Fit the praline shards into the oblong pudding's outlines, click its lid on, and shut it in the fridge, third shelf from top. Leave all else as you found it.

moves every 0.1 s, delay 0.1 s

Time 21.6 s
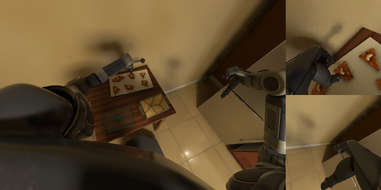C560 R604596318503600508540492591096t515488623i521606624m504606625r487607622l472604602e618599237 L478652395500600500520500402018t515477624i515430626m506456574r490460566l479461560e425598314 E520560

hold
hold
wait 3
L499498499
hold
hold
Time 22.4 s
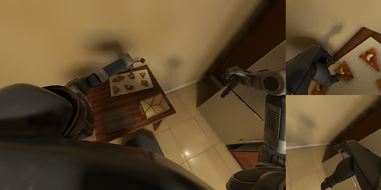C560 R604596318503600508540492591096t515488623i521606624m504606625r487607622l472604602e618599237 L478651395500600500521500402018t515477624i515430626m506456574r490460566l479461560e425598314 E520560

hold
L500504499
L500509499
L500514499
L499518499
L499519499e503504499
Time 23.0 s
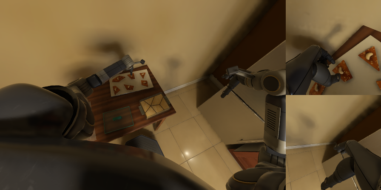C560 R604596318503600508540492591096t515488623i521606624m504606625r487607622l472604602e618599237 L478656395500600500521500402018t515477624i515430626m506456574r490460566l479461560e426600313 E520560

L500515499
L500509499
L499505498
L499502499
hold
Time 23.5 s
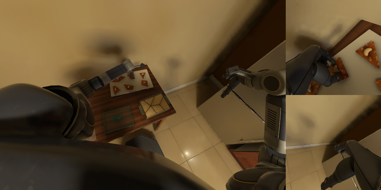C560 R604596318503600508540492591096t515488623i521606624m504606625r487607622l472604602e618599237 L477662395500600500521500402018t515477624i515430626m506456574r490460566l479461560e427601313 E520560

hold
Li499499500
hold
L499500498
L499499498t500496500i500504500
Li500505500
Lt500496500i500506500
Lt500496500i500506500
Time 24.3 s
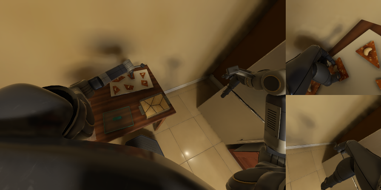C560 R604596318503600508540492591096t515488623i521606624m504606625r487607622l472604602e618599238 L477662395500600500521500402013t515474624i515434626m506457574r490460566l479461560e426601313 E520560

Li501506500
Lt500501500i501506500
Li501506500
Lt500496499i500504498l500500499
Lt501489498i501506497m500500497r500500497l500500498
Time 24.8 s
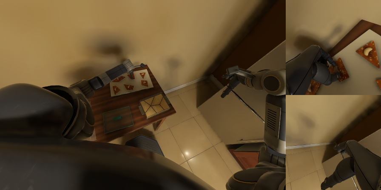C560 R604596318503600508540492591096t515488623i521606624m504606625r487607622l472604602e618599238 L477662395500600500521500402011t515474624i516441626m506457574r490460566l479461560e427601313 E520560

Lt501485496i501509496l501500497
Lt501489498i501508498m500500497r500500497
Lt501494499i501505499m500500497r500500497l501499497
Lt501496499i501504499m500500497r500500497
Lm500500497r500500497l500500498
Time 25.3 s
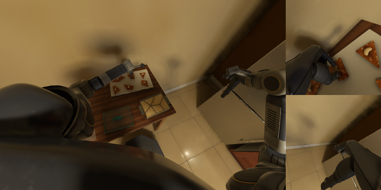C560 R604596318503600508540492591096t515488623i521606624m504606625r487607622l472604602e618599238 L477662395500600500521500402008t515471624i516440625m506456570r490460562l479460556e426601313 E520560

Lt500496499m500500497r500499498l500499498
L499498499
L499496499
L500491499
L500486499
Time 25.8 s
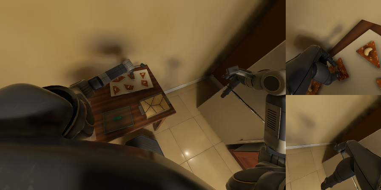C560 R604596318503600508540492591096t515488623i521606624m504606625r487607622l472604602e618599237 L477661395500600500521500402008t515471624i516440625m506456567r490459560l479459554e426601313 E520560

L500482499
L500480499
L499483499
L499489499e498494504
Le499495503
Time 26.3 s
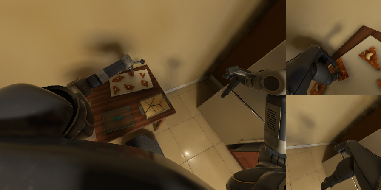C560 R604596318503600508540492591096t515488623i521606624m504606625r487607622l472604602e618599238 L477652395500600500521500402008t515471624i516440625m506456567r490459560l479459554e424598314 E520560

L500498499
hold
hold
L501498495500502500500
L504497488500504500500
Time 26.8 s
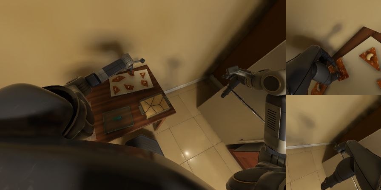C560 R604596318503600508540492591096t515488623i521606624m504606625r487607622l472604602e618599237 L478651394500600500519500402008t515471624i516440625m506456567r490459560l479459554e424598314 E520560

L508496479500508500500
L512494472500512500500
L516493464500515500500e487503487
L519492458500518499500e485502486
L520492456500519499500t501494499e486501486
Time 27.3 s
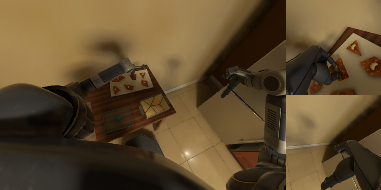C560 R604596318503600508540492591096t515488623i521606624m504606625r487607622l472604602e618599237 L485648378500600500495500400008t515471624i516440625m506456567r490459560l479459554e417600307 E520560

L520492455500519500500t501493498i500506498m500500499r499499499e488500488
L520493455500519500500t501492498i500507498m500500498l500500499e490500490
R500500499 L520496455499519500500t501491498i501508498r500499498l500500498e491499492
L520498455499519500500t501490498i501509497m500499498r500499498e493498494
L520499455500519500500t501492498i501508497m500499498r500499498l500499498e494498495
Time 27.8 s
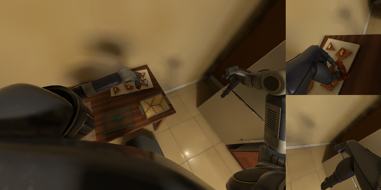C560 R604596318503600508540492591096t515488623i521606624m504606625r487607622l472604602e618599238 L497646353500600500459500409007t515470624i516440625m506456565r490458558l479459552e411600301 E520560

L520500455500520500500t501493499i501507498
L520500455499520500500t501496499i501504499l500500501
L520501455499519500500m500501501r500500501
L520501455499519499500t500496499m500501502r500501502l501501502
L520501455500519499500
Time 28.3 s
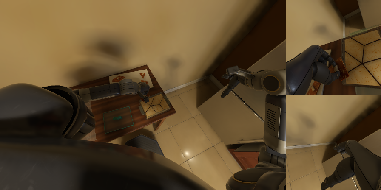C560 R604596318503600508540492591096t515488623i521606624m504606625r487607622l472604602e618599238 L508646328500600500428500430008t516471624i516440625m507456565r490458558l478459552e410599301 E520560

L519501457500519500500t500495499m500500502e508498511
L516501462500517500500e509498512
L514500469499513500500e509500510
L510500477499509500500e508501508
L505500485500506500500
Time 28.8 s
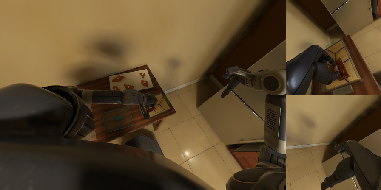C560 R604596318503600508540492591096t515488623i521606624m504606625r487607622l472604602e618599238 L517647309500600500412500453008t516471624i516440625m507456566r490458559l479459553e415599306 E520560

L502500493
hold
hold
hold
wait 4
L499502499500501500500
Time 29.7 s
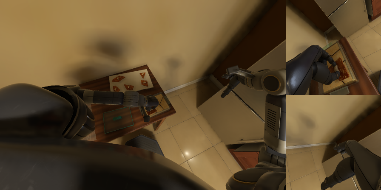C560 R604596318503600508540492591096t515488623i521606624m504606625r487607622l472604602e618599238 L518647308500600500411500455008t516471624i516440625m507456566r490458559l479459553e416600306 E520560

L498505500500502500500
L498509500500502500500
L498512499500502500500
L499513499
L499512499500501500500
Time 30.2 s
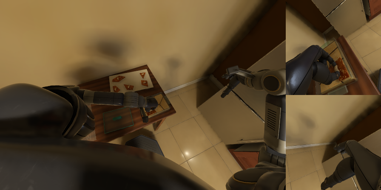C560 R604596318503600508540492591096t515488623i521606624m504606625r487607622l472604602e618599238 L517651308500600500409500458008t516471624i516440625m507456566r490458559l479459553e415599306 E520560

L499509499
L499506499
L500503499
L500502499
hold
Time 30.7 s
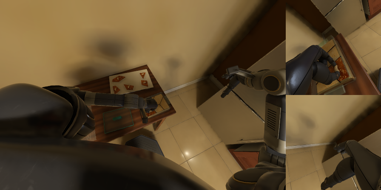C560 R604596318503600508540492591096t515488623i521606624m504606625r487607622l472604602e618599238 L517655308500600500409500459008t516471624i516440625m507456566r490458559l479459553e415600304 E520560

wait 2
Lt500498499i500502499
Lt500501500i500501500
Lt500502500i500499500
Lt500503500i500497500
Lt500503500i500496500
Li500496500
Lt500499500i499496500m500500502r500500502l500501502
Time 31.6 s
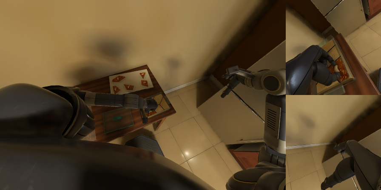C560 R604596318503600508540492591096t515488623i521606624m504606625r487607622l472604602e618599238 L517656308500600500409500459014t515474624i516436625m507456567r490458559l479459553e414600304 E520560

Lt500499500
L500498499m500500502
L500495499m500500502r500500502l500500502
L498491500m500501503r500501503
L497487502500499499500m500501503l501501502
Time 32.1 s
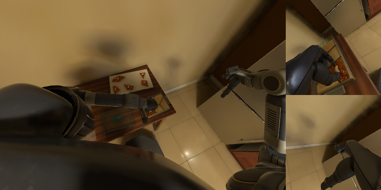C560 R604596318503600508540492591096t515488623i521606624m504606625r487607622l472604602e618599238 L517654308500600499409500459015t516474624i515433625m507456569r490459561l478460556e414599305 E520560

L493485507501496500500t500503500i500497500m500501503r500501503l501501502
L487486513500493500500m500500502l500500502
L481489520500489500500m500500502r500500502l500500502
L474493528500486500500
L470496533500483500500m499499501
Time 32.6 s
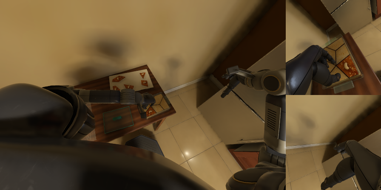C560 R604596318503600508540492591096t515488623i521606624m504606625r487607622l472604602e618599238 L510647315500600500415500447018t515477624i515430626m507457573r490460565l479461559e407595301 E520560

L468499536500482500500
L467500536500482500500
L467500537501481500500
L467499537501481501500e492496490
L467499537500482501500
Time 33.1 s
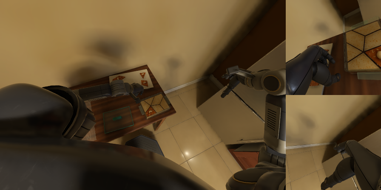C560 R604596318503600508540492591096t515488623i521606624m504606625r487607622l472604602e618599238 L492647336501600500439501421019t515477624i515429626m506456574r490460566l479461559e400593292 E520560

L467500537500482500500
L468500536501481500500
L468499536501481500500
L467499536500481500500e502500503
L467500536500482501500e503499507
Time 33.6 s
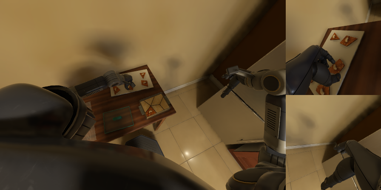C560 R604596318503600508540492591096t515488623i521606624m504606625r487607622l472604602e618599238 L474647357501600500471500404019t515477624i515429626m506456574r490460566l479461559e399593290 E520560

L468501536501482501500e505501509
L468503536501481500500e507503510
L468504536501482500500e508503511
L471506533500484500500e509502513
L475506528500485500500e509502513
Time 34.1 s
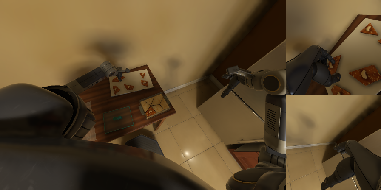C560 R604596318503600508540492591096t515488623i521606624m504606625r487607622l472604602e618599238 L456649378500600500506500400019t515477624i515429626m506456574r490460566l479461559e402594295 E520560

L481505520501489501500e507501510
L488503513501493501500
L493501507501496500500
hold
hold
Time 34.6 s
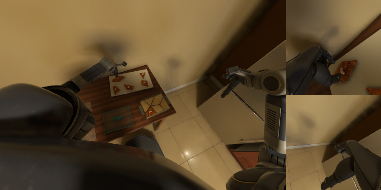C560 R604596318503600508540492591096t515488623i521606624m504606625r487607622l472604602e618599237 L448651387500600500522500402019t515477624i515429626m506456574r490460566l479461559e405594298 E520560

hold
hold
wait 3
L501503499
L501508498
L500513498
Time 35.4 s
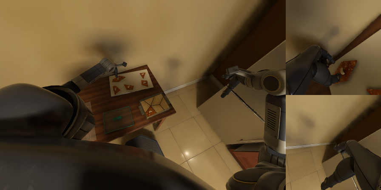C560 R604596318503600508540492591096t515488623i521606624m504606625r487607622l472604602e618599238 L449653386500600500521500402019t515477624i515429626m506456574r490460566l479461559e405595298 E520560

L499517499
L500518499499500500500
L501515499
L500509499
L500505499
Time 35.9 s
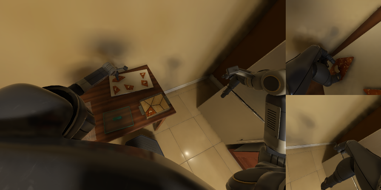C560 R604596318503600508540492591096t515488623i521606624m504606625r487607622l472604602e618599237 L449661386500600499521499402019t515477624i515429626m506456574r490460566l479461559e407599297 E520560

hold
hold
Lt500496500i500505500
Lt500495500
Li500506500
Lt500496500i500506500
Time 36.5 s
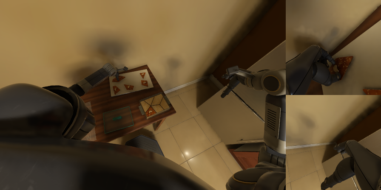C560 R604596318503600508540492591096t515488623i521606624m504606625r487607622l472604602e618599237 L448662386500600499521499402013t516473624i515433626m506456574r490460566l479461559e408599297 E520560

Lt499496500i500506500
Li500506500
Lt500498500i500504499
Lt501494498i501507497m500500498r500500499l500500499
Lt502490497i502510496m500500497r500500497l501500497
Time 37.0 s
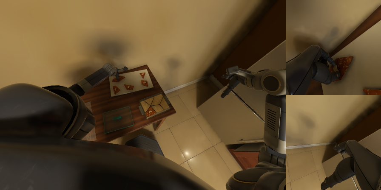C560 R604596318503600508540492591096t515488623i521606624m504606625r487607622l472604602e618599238 L448662386500600500521500402009t515471625i515438626m506456574r490460566l479461559e408599297 E520560

Lt501489497
Lt501489497i502510497m500500497r500500497l501499497
Li501510497m500500497r500500497l501500497
Lt501489497m500500497l500500498
L500498499i501511497m500500497r500500497l500500498
